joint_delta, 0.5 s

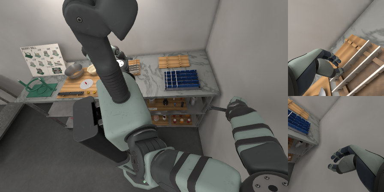R joints 152 36 28 128 18 8 -40, 483 -133 302, 14 8 -99, 85 49 17, 14, tips 13 26 105, 20 53 106, 5 52 106, -9 34 55. L joints 81 120 63 93 29 24 -48, 156 706 61, -1 0 -100, -27 -96 0, 14, tips 12 -26 105, 20 -53 105, 6 -53 106, -8 -34 55. Torso joints 829. Base. Camera 85 -301 862, 9 58 -81, 93 -34 -13

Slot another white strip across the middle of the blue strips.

R500500500500500500500501t499500500i500500500m500499500r500500499 L506489473489479499500499t500500500i500500500m500499500r500500500 B500500500
